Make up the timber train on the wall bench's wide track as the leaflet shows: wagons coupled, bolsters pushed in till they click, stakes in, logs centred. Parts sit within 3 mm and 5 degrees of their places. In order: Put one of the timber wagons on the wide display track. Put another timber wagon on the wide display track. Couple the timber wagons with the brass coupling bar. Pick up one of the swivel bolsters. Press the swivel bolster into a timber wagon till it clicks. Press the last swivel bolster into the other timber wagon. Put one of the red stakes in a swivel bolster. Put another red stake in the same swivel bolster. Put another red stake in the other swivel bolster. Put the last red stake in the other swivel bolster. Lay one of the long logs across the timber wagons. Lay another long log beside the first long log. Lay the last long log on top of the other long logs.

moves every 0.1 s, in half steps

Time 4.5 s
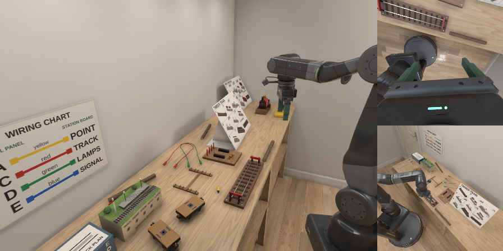C522 R601590485500600500520500598110e627523396

R501500498
R499494497
R499484497e500484500
R501468498e500466500
R501456498e500456500
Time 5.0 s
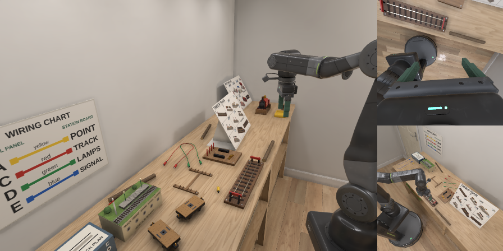C522 R602585485500600500520500598110e627519396

R501448498e500456500
R499448497e500458500
R499452497e500460500
R499458497e500460500
R501460498e500460500
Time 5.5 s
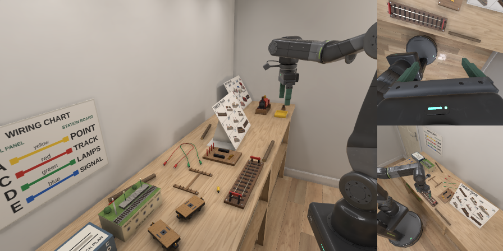C522 R601572484500600500520500598110e627508396

R501460498e500460500
R500462500e500460500
R498462499e500460500
R499470497e500460500
R501482498e500470500
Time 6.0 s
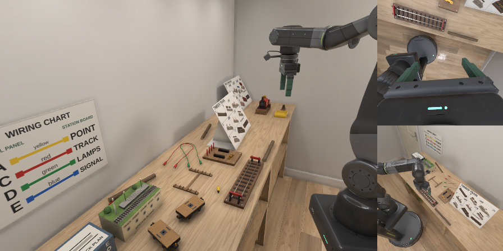C522 R601562485500600500520500598110e627497396

R501494498
hold
hold
hold
hold
B502503496
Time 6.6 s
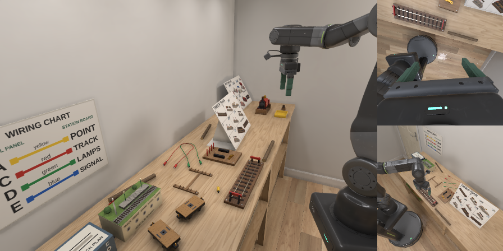C522 R602562485500600500520500598110e627495396

B509512486
B518524472
B526534459
B531541450
B535545444
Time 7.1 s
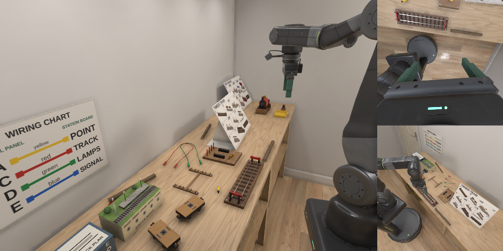C522 R600562476500600500533500594110e616495387

B537546442
B536545444
B532541450
B526533459
B518523471
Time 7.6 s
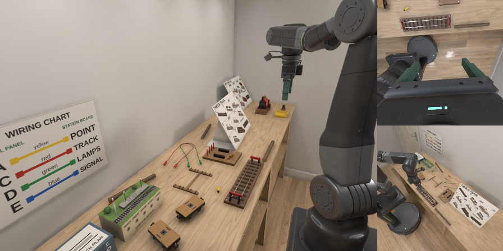C522 R595562467500600500550500586110e593495375

B509512484
hold
hold
hold
hold
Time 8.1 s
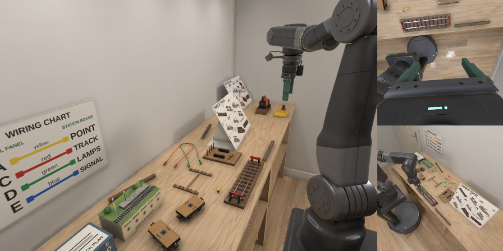C522 R596562466500600500552500586110e590495374

R495500496500500500470
R486508490
R472516481500502500500
R449528468500504500500
R430540455500504500500
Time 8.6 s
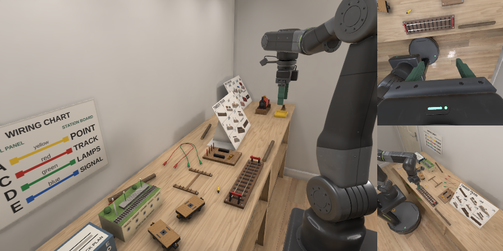C522 R588567461500600500553500585080e590495371

R420548448500504500500
R416550447500504500500
R415550449502504501500
R415550449501504503500
R418550447499506502500
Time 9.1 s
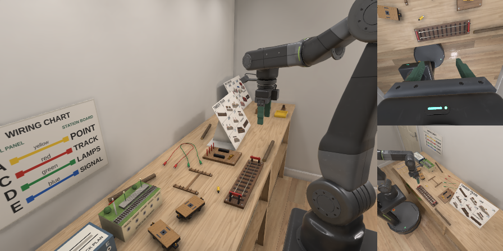C522 R565581447500600500557499582080e592495363

R417550449
R415550449499504502500
R415550449499506502500
R415550449
R415550449499504502500
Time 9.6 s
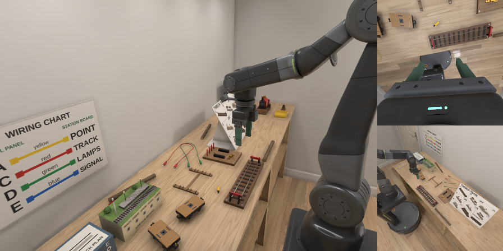C522 R542595433501600500560499580080e591495366

R415550449499506502500
R415552449
R415552449500504500500
R415550449500506500500
R415550449499506502500
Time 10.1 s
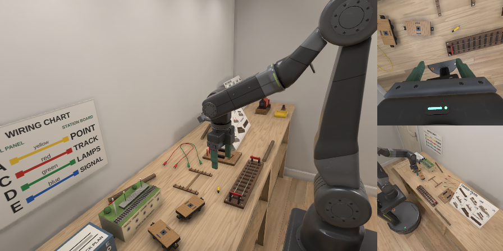C522 R519609419501600501564499577080e579496371

R417550449
R417550449499504502500
R415550449499506502500
R415552449499506502500
R415552449499504502500
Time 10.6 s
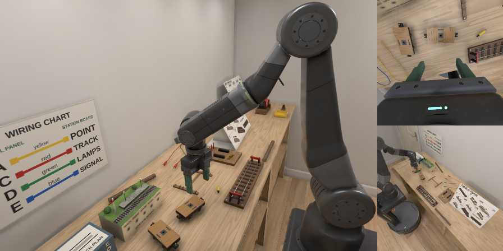C522 R497623405501600501568499574080e558500373

R417552449499504502500
R417552451499504502500
R417554451499504502500
R419556452499504502500
R424558455499504502500
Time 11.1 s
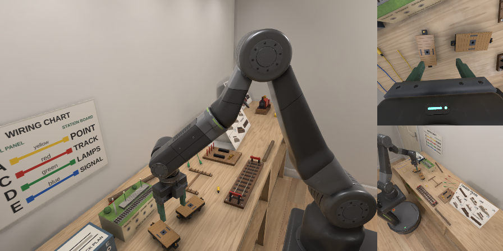C522 R474638391501600501570499571080e536511370

R433560460499504502500
R458552474
R482538490499502502500
R496518499
hold
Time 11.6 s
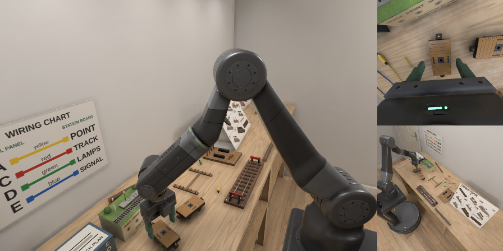C522 R466649387500600501572499569080e523519368

R502500501
hold
hold
hold
R504498501
R506496502
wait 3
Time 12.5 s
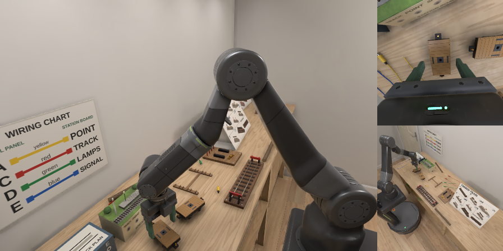C522 R467649387500600500572500570080e523519368

R502506501
R502516501
R504526501
R504532501
R502528501
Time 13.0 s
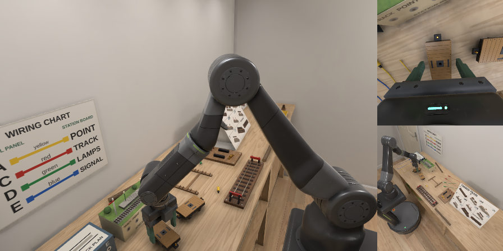C522 R467655387500600500572499570080e520522368

R502518501
hold
hold
R502498501500500500460
R502498501500500500460
R502500501500500500460
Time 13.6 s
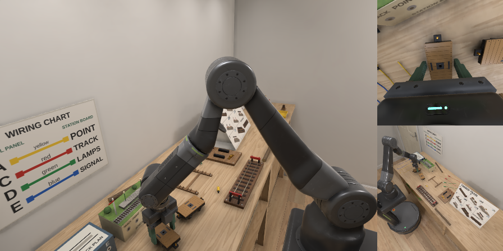C522 R467657387500600500572500570059e518523368

R502498501500500500460
R503498499500500500490
R502498501500500500490
R502498501500500500490
hold
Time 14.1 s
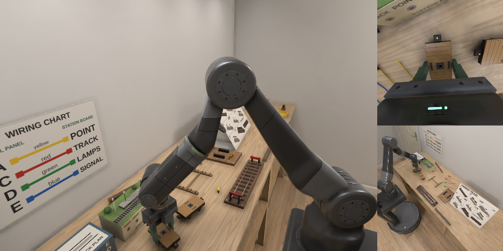C522 R467657387500600500572499570057e518523368

hold
hold
hold
hold
R504484501
R508466502
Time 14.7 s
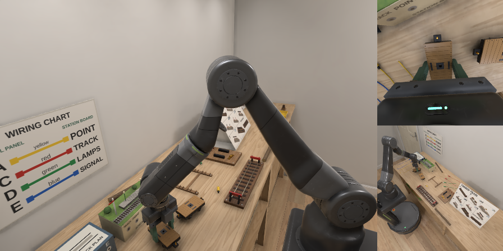C522 R467655387501600501572499570057e519523368

R522444515500510500500
R541432529500520500500
R560442544500528500500
R574460552500532500500
R579474556500536500500
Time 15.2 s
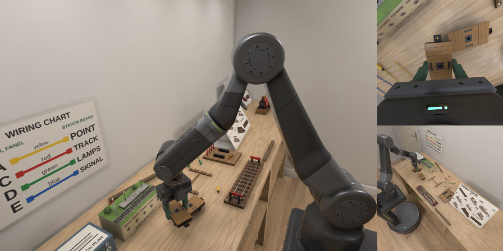C522 R481641398500600500586500551058e533512372

R579482556500536500500
R579490556500536500500
R579492556500536500500
R579492556501536498500
R579494556503536499500
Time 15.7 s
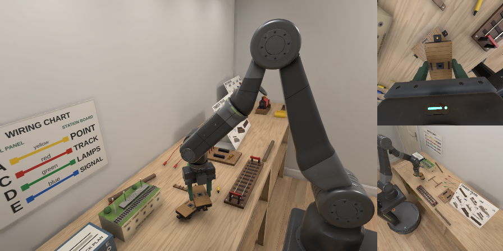C522 R502639413500600500598500519058e546506380

R579494556502536501500
R579492556500536500500
R579492556501536498500
R579494556501536498500
R577494555502536501500
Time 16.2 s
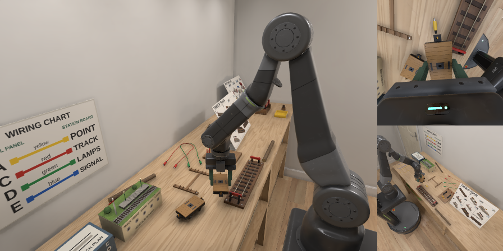C522 R524637429500600500599500484058e556503387

R577496555502536501500
R577500555501536498500
R577508555501536498500
R571528549501532498500
R560544542501528498500
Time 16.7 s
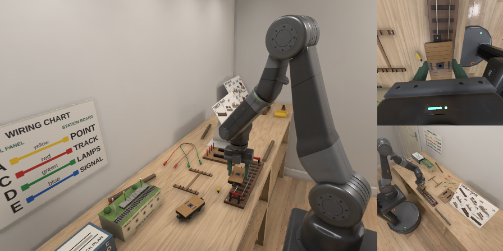C522 R544641443500600499589500453058e562504396

R536544526503516499500
R514536510502506501500
R502520501
hold
hold
hold
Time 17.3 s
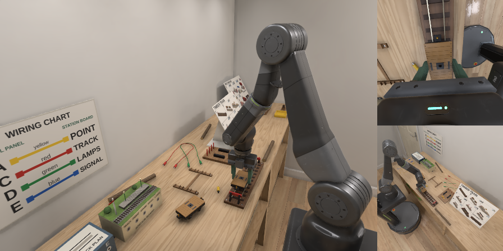C522 R547648446500600500586500449058e560507404

hold
R499498497
R497498495
hold
hold
hold
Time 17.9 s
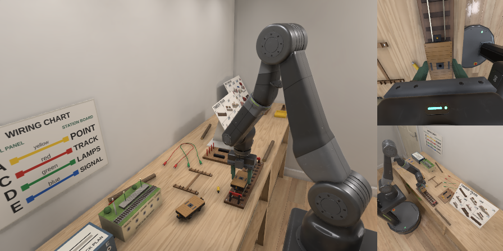C522 R546648445500600500586500449058e559507404

R503506499
R503512497
R502514494
R500512494
R500508494
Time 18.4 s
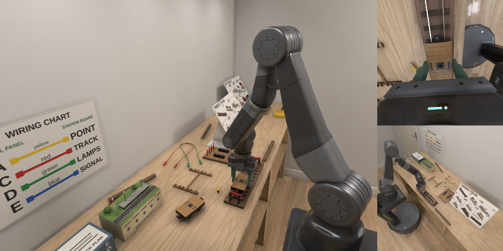C522 R547651444500600500586500449058e558509406

R499504496
hold
R500500500
hold
hold
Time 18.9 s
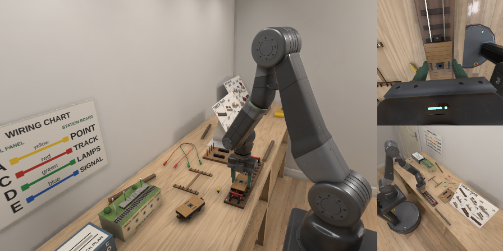C522 R546652444500600500586500449058e557509406

hold
R501500498500500500514
hold
hold
hold
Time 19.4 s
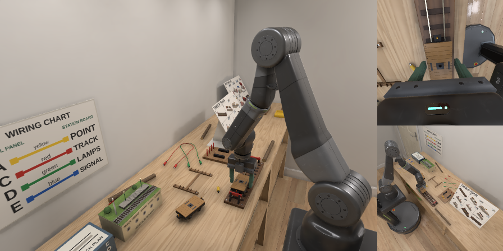C522 R546652444500600500586500449072e557509406

R501496498
R501484498
R497470497500500500508
R475458486500504500500
R449456474500508500500
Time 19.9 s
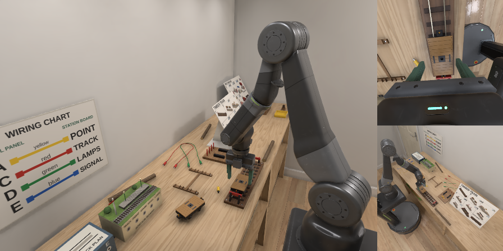C522 R543645442500600500585500447080e559506401

R428468463500510500500
R414486459500510500500
R409496455500512500500
R407498455500512500500
R407498455500512500500
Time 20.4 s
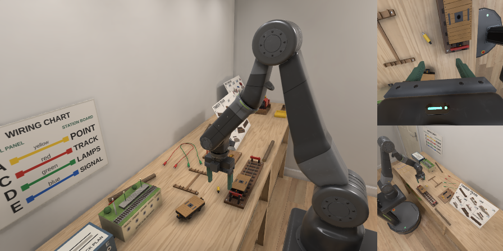C522 R519642431501600501579499438080e552506391

R407500455499512502500
R409500455499512502500
R411502458499512502500
R414512459499512502500
R426522462499510502500
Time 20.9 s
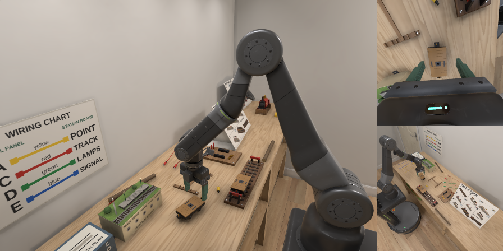C522 R494644419501600501571500430080e540510385

R455530476500506500500
R484530491
R500518500
R504504501499500502500
hold
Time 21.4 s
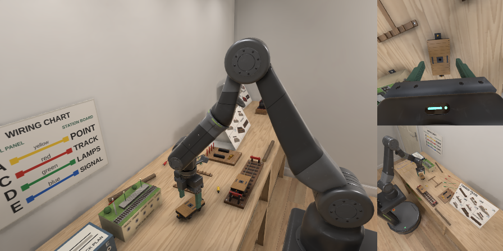C522 R490649417501600500570500428080e533514385

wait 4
R502498501
hold
hold
hold
R503506499
R504516499
R504528499
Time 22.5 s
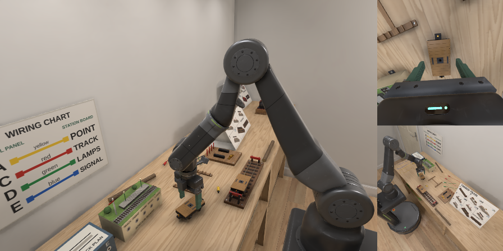C522 R490650418500600500570500428080e532515386

R504534501
R502528501
R503518499
hold
hold
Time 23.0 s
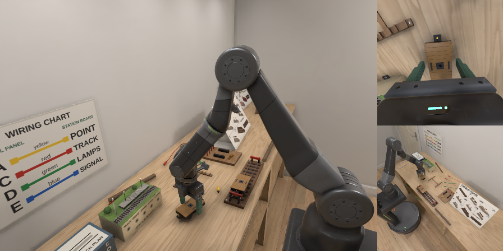C522 R491657418500600500570500428080e528519387

R502500501500500500460
R502500501500500500460
R503498499500500500460
R503498499
R503498499500500500460
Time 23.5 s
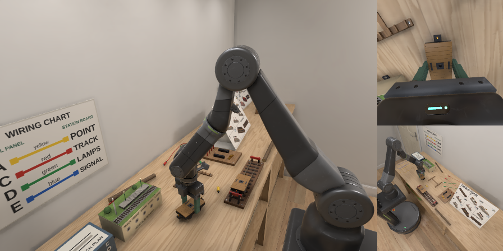C522 R491657418501600500570500428057e528519387

R502500501500500500490
R502500501500500500490
R500500500500500500490
hold
hold
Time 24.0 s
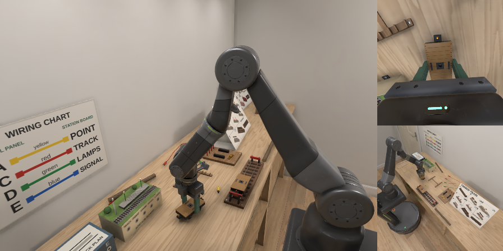C522 R491657418501600500570500429057e527519387

hold
hold
R503482499
R506462502
R517434512
R534418525500498500500
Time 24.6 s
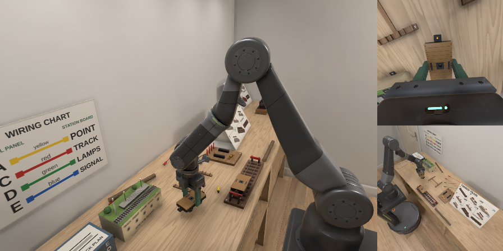C522 R493647420500600500570500429057e534514386

R556426542500494500500
R573446556500492500500
R580468565500492500500
R586482568500492500500
R587492569501492498500
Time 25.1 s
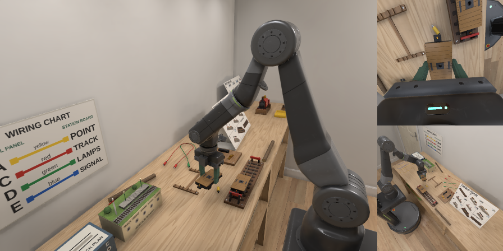C522 R513636436500600500575500434057e551506390

R587496569501492498500
R587500569501492498500
R589500570500492500500
R589500570502490501500
R587498569503490499500
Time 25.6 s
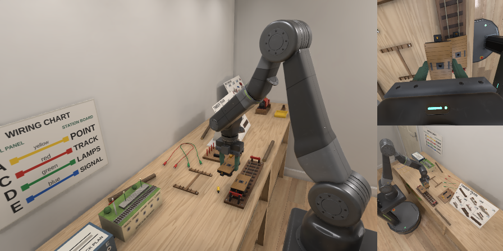C522 R537636455499600500580500440057e560506400

R587498569501492498500
R587500569501492498500
R587506571501492498500
R586514568501492498500
R577530562502492501500
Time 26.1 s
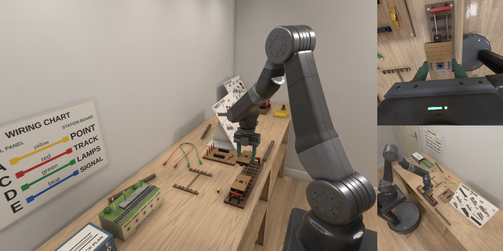C522 R561638474500600499585500447057e569509412

R566546552502492501500
R539550531
R514540510
R503522499
hold
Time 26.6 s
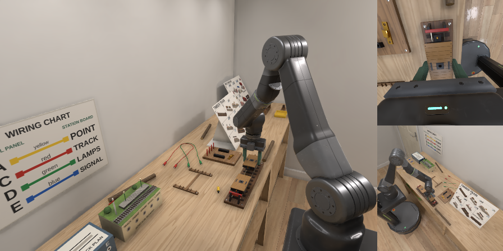C522 R568648480500600500586500449057e570515424

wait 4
R499498497
hold
hold
hold
R501506498
R501512498
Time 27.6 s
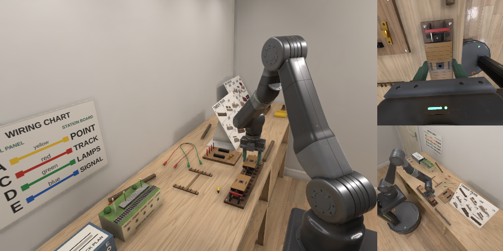C522 R567649480500600500586500449057e570515424

R502512501
R503510503
R504506501
R503504499
hold
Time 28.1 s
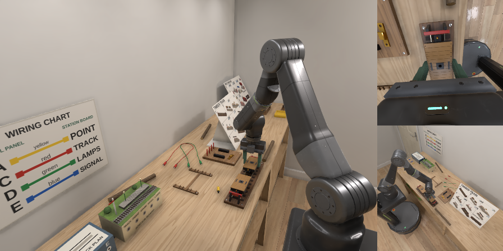C522 R568652481500600500586500449057e570517427

hold
hold
R499498497500500500515
hold
hold
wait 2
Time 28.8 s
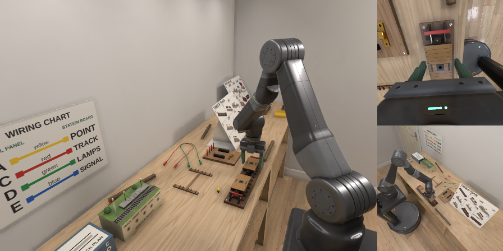C522 R568651480500600500586500449072e570517427

hold
R501500498
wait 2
R501498498
hold
R501490498
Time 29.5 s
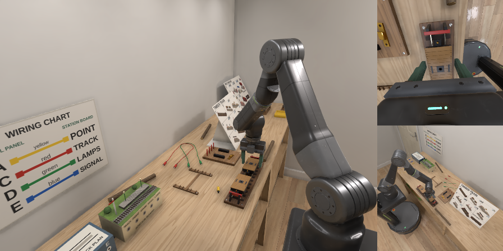C522 R568651481500600500586500449072e570517427

R501476498
R493464510500500500460
R479456533500504500460
R465464558500508500460
R456486574500510500500
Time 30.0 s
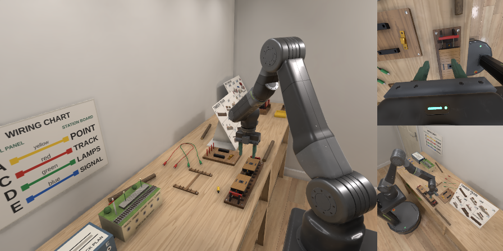C522 R563643490500600500584500446045e569516425

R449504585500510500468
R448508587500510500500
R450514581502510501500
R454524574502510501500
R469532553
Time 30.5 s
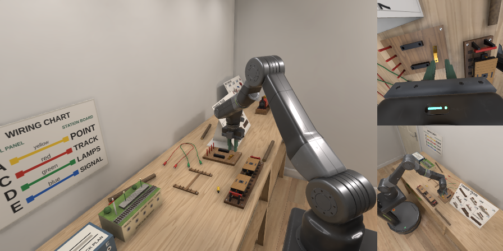C522 R549648512500600499578499438023e561530439

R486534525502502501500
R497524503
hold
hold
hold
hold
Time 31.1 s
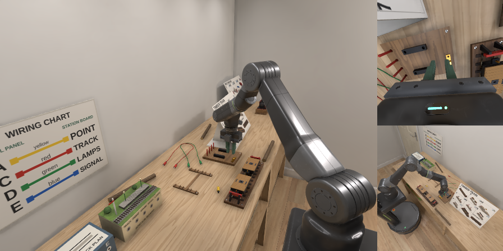C522 R548652514500600500578500438023e560535443

R505502489500496500500
R509506478500490500500
R514512467500484500500
R516520463500482500500
R510526474500488500500
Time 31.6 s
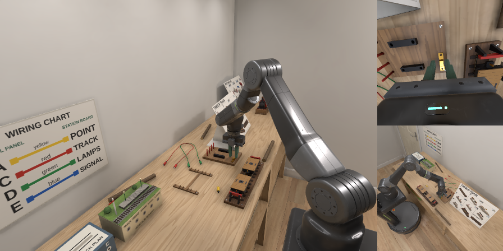C522 R551656508500600500585500447023e560533441

R504524489
R501514496
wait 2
R501498498500500500477
R501498498
hold
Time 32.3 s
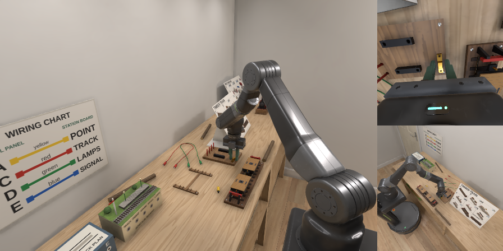C522 R551659507500600500585500448023e560535442

hold
hold
hold
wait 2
R501480498
R500462492
